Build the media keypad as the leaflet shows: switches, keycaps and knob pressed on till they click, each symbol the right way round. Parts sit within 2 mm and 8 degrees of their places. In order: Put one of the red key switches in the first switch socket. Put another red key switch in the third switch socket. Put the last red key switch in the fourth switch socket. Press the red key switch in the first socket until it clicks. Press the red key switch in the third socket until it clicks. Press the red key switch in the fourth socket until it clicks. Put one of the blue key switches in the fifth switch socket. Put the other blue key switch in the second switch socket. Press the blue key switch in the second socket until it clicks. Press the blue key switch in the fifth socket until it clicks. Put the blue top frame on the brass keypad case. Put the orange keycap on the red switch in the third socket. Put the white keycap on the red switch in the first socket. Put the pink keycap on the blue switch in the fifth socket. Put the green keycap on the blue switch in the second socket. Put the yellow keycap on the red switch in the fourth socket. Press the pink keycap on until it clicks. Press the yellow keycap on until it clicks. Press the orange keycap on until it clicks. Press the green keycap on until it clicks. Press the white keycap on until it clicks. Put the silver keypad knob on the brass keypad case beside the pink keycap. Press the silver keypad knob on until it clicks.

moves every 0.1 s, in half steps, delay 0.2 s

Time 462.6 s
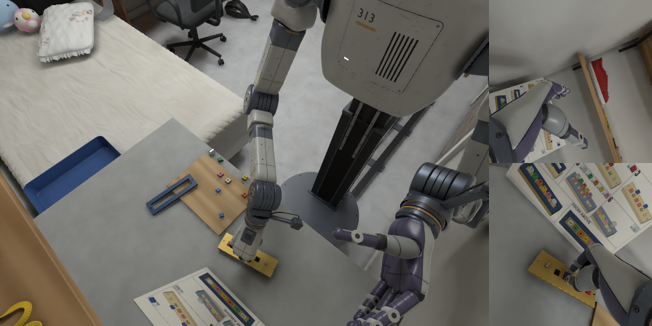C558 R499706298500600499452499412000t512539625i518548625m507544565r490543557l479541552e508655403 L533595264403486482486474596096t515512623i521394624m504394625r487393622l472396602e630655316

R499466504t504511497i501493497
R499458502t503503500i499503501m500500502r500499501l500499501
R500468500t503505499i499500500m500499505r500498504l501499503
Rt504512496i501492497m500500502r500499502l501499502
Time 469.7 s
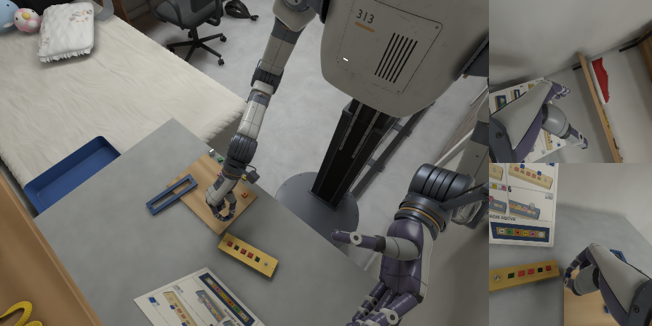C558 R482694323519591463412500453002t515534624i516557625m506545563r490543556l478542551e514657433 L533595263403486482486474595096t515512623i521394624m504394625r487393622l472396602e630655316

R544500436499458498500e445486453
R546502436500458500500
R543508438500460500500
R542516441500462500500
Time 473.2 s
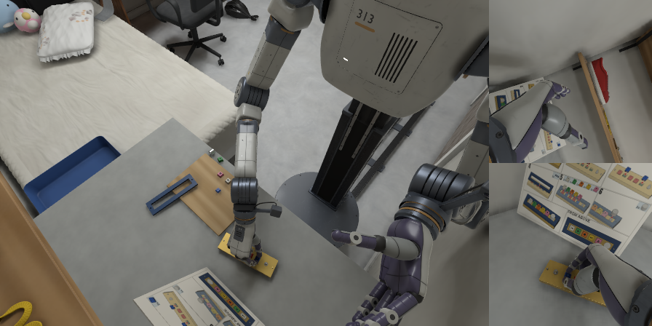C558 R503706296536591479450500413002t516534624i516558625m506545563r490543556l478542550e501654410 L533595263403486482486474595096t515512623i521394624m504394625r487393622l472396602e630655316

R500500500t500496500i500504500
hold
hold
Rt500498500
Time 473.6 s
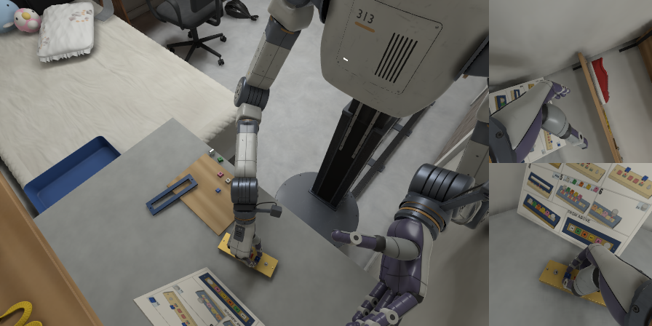C558 R503706296536591479450500413006t516532624i516561625m506545563r490543556l478542550e501654410 L533595263403486482486474595096t515512623i521394624m504394625r487393622l472396602e630655316

R500498500
R500490500t500499500
R499478502t500497500i499504500m500500502r500499502l500499501
R498458501i499505500m500497504r500497503l501498505
R496442507m500499507r500499505l500499504
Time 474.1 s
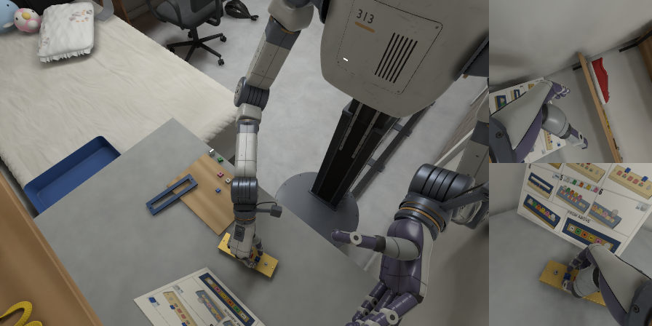C558 R503706296536591479450500413010t515529624i516562626m506545563r490543556l478542550e501654410 L533595263403486482486474595096t515512623i521394624m504394625r487393622l472396602e630655316

R485444523500502500500m500500504r500499503l501498504
R474460547500504500500m500500503r500500502l501499504
R458482573502508501500m500500502r500500502l501499504
R448492591502510501500m500500502r500500502
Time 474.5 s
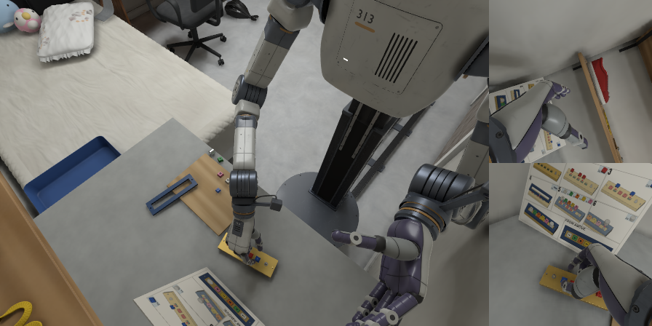C558 R502697298536591479450499413014t515526624i515568626m506543569r490541560l478540555e499653412 L533595263403486482486474595096t515512623i521394624m504394625r487393622l472396602e630655316

R441500602500510500500m500500502r500500502
R441500602500510500500m500500502r500500502l500500501e471468600
R439502603500510500500m500500502r500500502e471462600
R441500602500510500500m500500502r500500502
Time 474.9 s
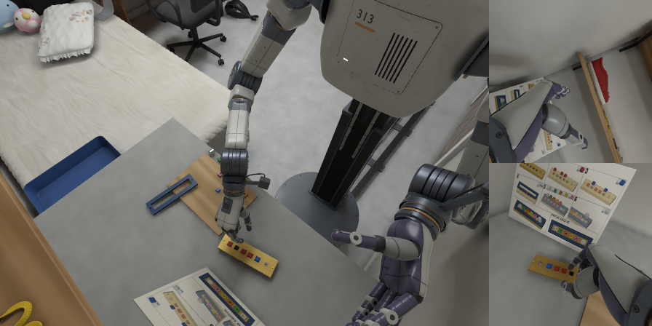C558 R493694313534591477445500417014t515526624i515568626m507543571r490541563l479539559e496651428 L533595263403486482486474596096t515512623i521394624m504394625r487393622l472396602e630655316

R439500603500510500500
R441500604502510501500m500501502
R441502602502510501500
R442508600502510501500
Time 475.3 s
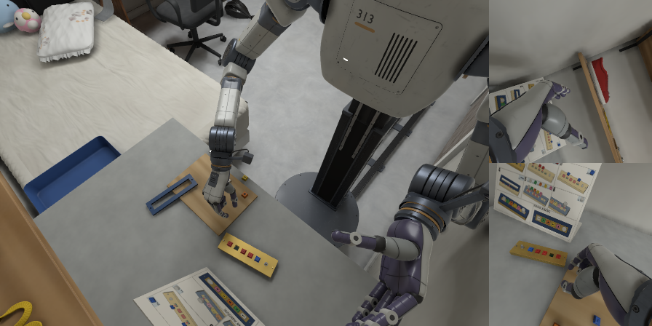C558 R482694332532591475439499421014t515526624i515568626m507542573r490541565l479539559e491643446 L533595263403486482486474595096t515512623i521394624m504394625r487393622l472396602e630655316

R447520589500510500500r500499501
R458532573500508500500
R473540548
R484538527
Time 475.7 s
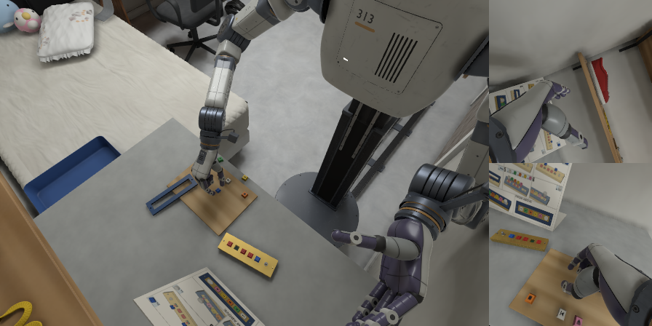C558 R471695351530592473434499425014t515526624i515568626m507543574r490540566l479539559e488632461 L533595263403486482486474596096t515512623i521394624m504394625r487393622l472396602e630655316

R493528510
R499516502
hold
R501502498
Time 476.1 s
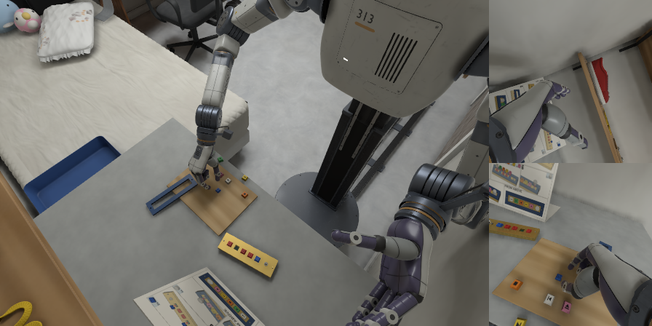C558 R467702358530592473433500426014t515526624i515568626m507543574r490540566l479539559e488630464 L533595263403486482486474595096t515512623i521394624m504394625r487393622l472396602e630655316

hold
hold
R500500500
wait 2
R511504491
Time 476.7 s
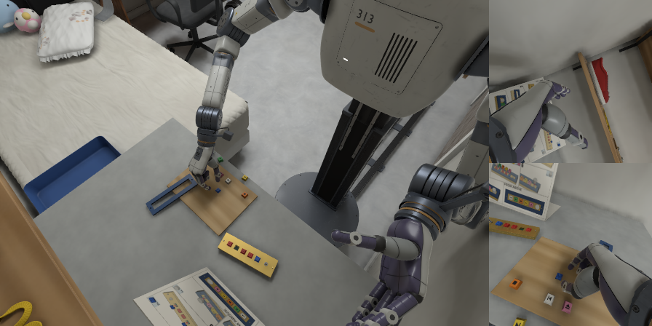C558 R467703358529592473433500426014t515526624i515568626m507543574r490540566l479539559e488630464 L533595263403486482486474595096t515512623i521394624m504394625r487393622l472396602e630655316

R520512483
R522522481
R514528489
R506524495
R502516499
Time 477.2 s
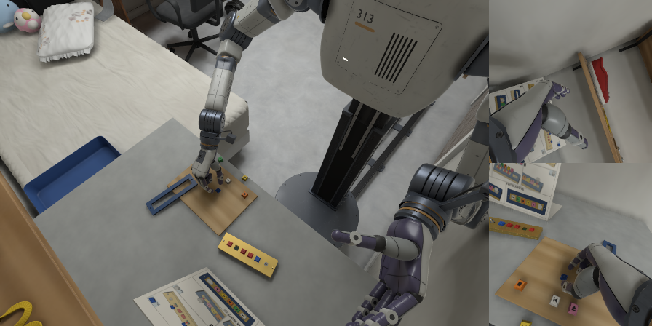C558 R470705355530592473433500426014t515526624i515568626m507543574r490540566l479539559e491633462 L533595263403486482486474595096t515512623i521394624m504394625r487393622l472396602e630655316

R500508500
hold
hold
Rt499505500i500494500
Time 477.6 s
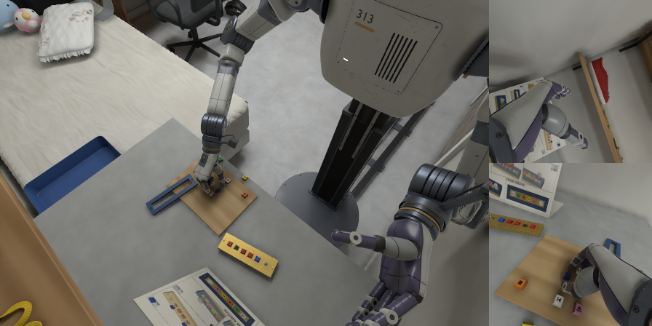C558 R471709355529592473433500426014t515526624i515568626m507543574r490540566l479539559e492635461 L533595263403486482486474595096t515512623i521394624m504394625r487393622l472396602e630655316

hold
Rt500505500i501494500
Rt500504500i501494500
Rt500504500i501494500
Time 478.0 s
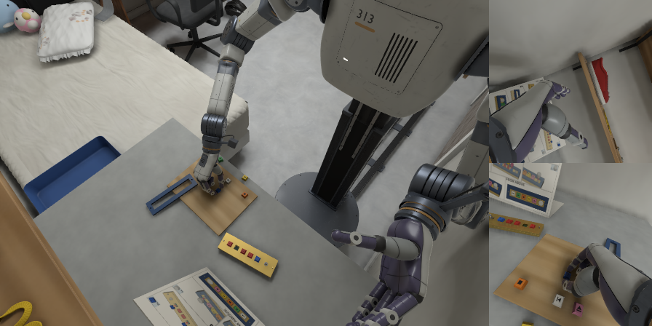C558 R471709355529592473433500426008t515530624i515563626m507543574r490540566l479539559e492635461 L533595263403486482486474595096t515512623i521394624m504394625r487393622l472396602e630655316

Rt500504500i501494500
Rt500502499i500497499
Rt500506498i501493497m500500498r500501498l500500499
Rt500508498i501492497m500500497r500500497l501500497
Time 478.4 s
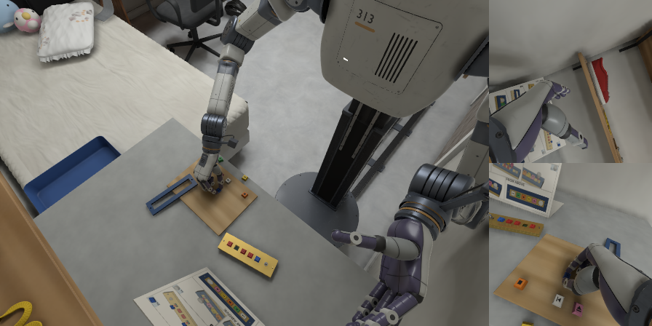C558 R471709355529592473433500426003t515533625i516558627m507544574r490540566l479539559e492635461 L533595263403486482486474595096t515512623i521394624m504394625r487393622l472396602e630655316

Rt500505499i500496499m500500497r500500497
Rm500500497r500500497l501500497
Ri501496499m500500497l500501498
Rr500501498
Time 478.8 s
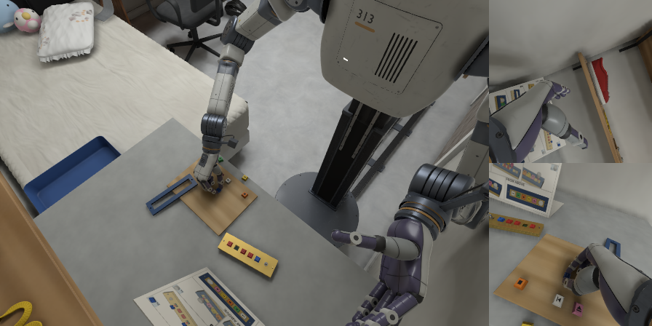C558 R471709355529592473433500426003t515533624i516558626m507544571r490540563l479539557e492635461 L533595263403486482486474595096t515512623i521394624m504394625r487393622l472396602e630655316

hold
R500496500
R500488500
R501468498
R501444498
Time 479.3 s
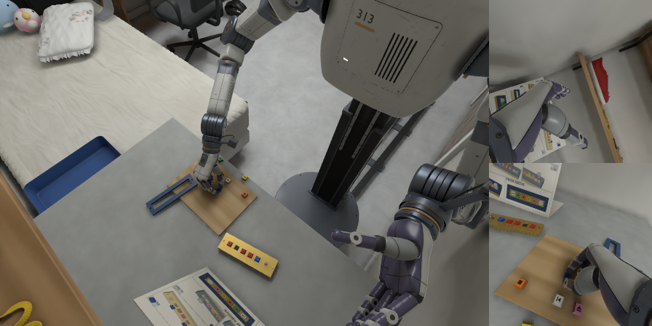C558 R471708355529592473433500426003t515533624i516558626m507544569r490541561l479540555e492635461 L533595263403486482486474595096t515512623i521394624m504394625r487393622l472396602e630655316

R503432490
R507438477500498500500
R514458452500494500500
R520478423500488500500
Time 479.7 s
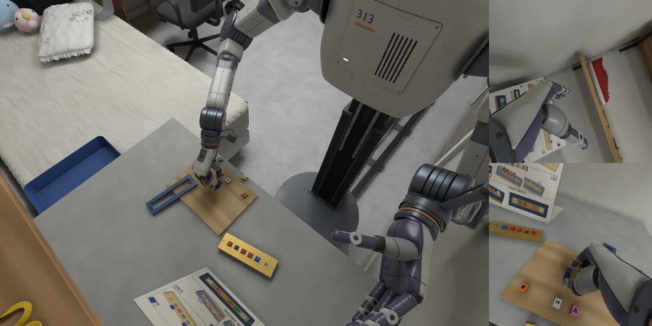C558 R471700354529592473433499426003t515533624i516558626m507544569r490541561l479540555e491633463 L533595263403486482486474595096t515512623i521394624m504394625r487393622l472396602e630655316

R527494400501486498500
R528500389500484500500
R531500386500484500500
R532498384500484500500t501505498i500495498m500500499r500501499
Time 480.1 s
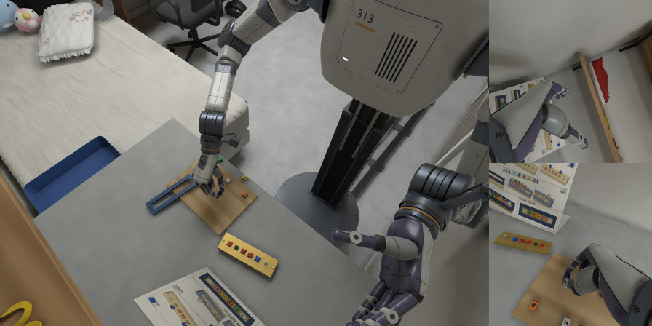C558 R474694342531592475437500422003t515533624i516558626m507544569r490541561l479540555e489637454 L533595263403486482486474595096t515512623i521394624m504394625r487393622l472396602e630655316

R532504391500484500500t502506498i501494498m500500498l500501499
R528514396500486500500t502507498i501493498r500501498
R523526413499488502500t501508498i501493498m500500497r499501498l500501498
R517532436498492501500i501492497r499501497l500501498
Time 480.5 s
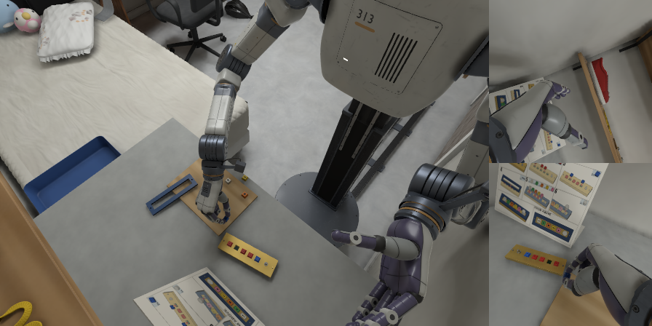C558 R480694321534591478446500416003t515533624i516557626m507544568r490542560l479540555e487645434 L533595263403486482486474595096t515512623i521394624m504394625r487393622l472396602e629655316

R511530464498494499500m500500497l500501498
R504522485t501508498m500501498r500501498l500500498
R501510496t501507498i501494498
Rt500505499i500497499r500499500l501499500
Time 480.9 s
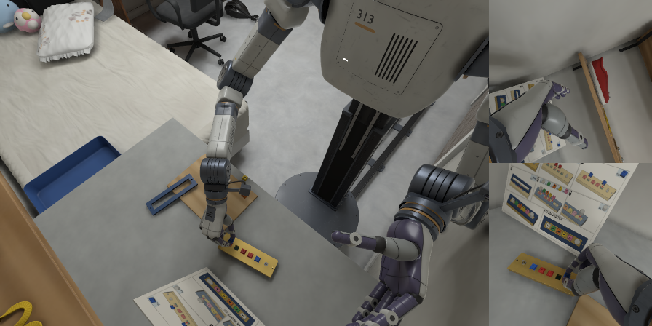C558 R484700307535591480452500412002t516533624i516557625m507544565r490543558l478542552e489647420 L533595263403486482486474595096t515512623i521394624m504394625r487393622l472396602e629655316

Rt500504499m500499502r500499502l501499502
R500500500m500499503
Rr500499502l500500502
hold
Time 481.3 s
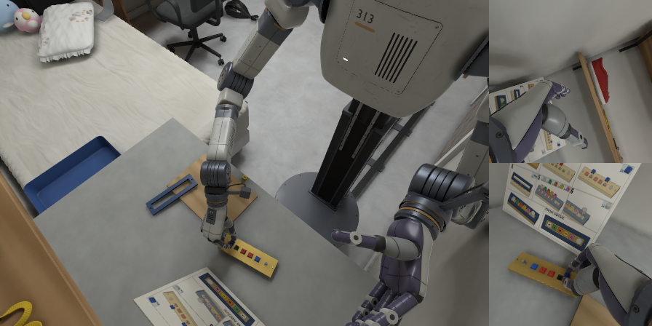C558 R484701307536591480452500412003t516533624i516558625m507545564r490542557l479541552e489647419 L533595263403486482486474595096t515512623i521394624m504394625r487393622l472396602e630655316

hold
Rm499500502r500500501l501500501
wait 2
R506500495
R510500493
R517504490
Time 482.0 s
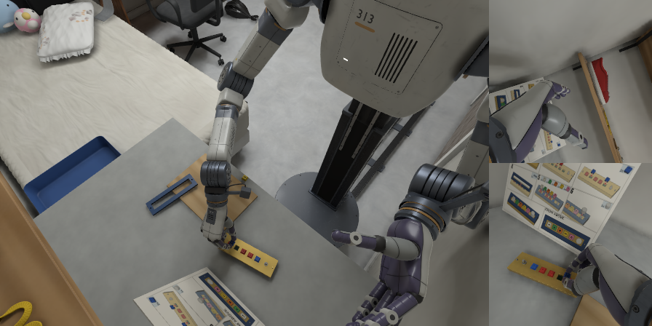C558 R484701307535591480452499412003t515533624i516558625m506544568r490541560l479541555e489648419 L533595263403486482486474595096t515512623i521394624m504394625r487393622l472396602e630655316

R517510490
R512518493
R505524497
R500524500
